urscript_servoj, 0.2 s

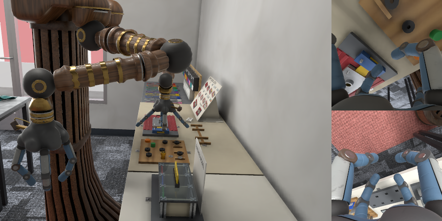R joints 37 87 103 122 100 81 0, 48 -721 198, 0 0 -100, 94 34 0, 60, tips 0 -40 179, 40 0 179, 0 40 179, -40 0 179. L joints 35 79 -120 130 -119 76 16, 413 68 74, -1 1 -100, 7 -100 -1, 34, tips 0 27 163, 144 0 159, 0 -27 163, -146 0 158. Torso joints 463. Base. Camera 349 -1459 644, 5 96 -29, 100 -3 5
servoj([0.6476, 1.5116, 1.7977, 2.1253, 1.7449, 1.4138, -0.0030]) # right
rq_move(177) # right
set_thumb([0.000, -0.040, 0.179]) # right
set_index([0.040, 0.000, 0.179]) # right
set_middle([0.000, 0.040, 0.179]) # right
set_ring([-0.040, 0.000, 0.179]) # right
servoj([0.6085, 1.3740, -2.1007, 2.2652, -2.0686, 1.3201, 0.2773]) # left
rq_move(210) # left
set_thumb([0.000, 0.027, 0.163]) # left
set_index([0.144, 0.000, 0.159]) # left
set_middle([0.000, -0.027, 0.163]) # left
set_ring([-0.146, 0.000, 0.158]) # left
set_torso([0.463])
set_base([0.000, 0.000, 0.0000])

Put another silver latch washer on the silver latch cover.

servoj([0.6484, 1.5119, 1.7977, 2.1260, 1.7444, 1.4148, -0.0043]) # right
set_thumb([0.000, -0.039, 0.179]) # right
servoj([0.4725, 1.3383, -2.0382, 2.1793, -2.0426, 1.3455, 0.2605]) # left
set_index([0.146, 0.000, 0.158]) # left
set_base([0.000, 0.000, 0.0002])
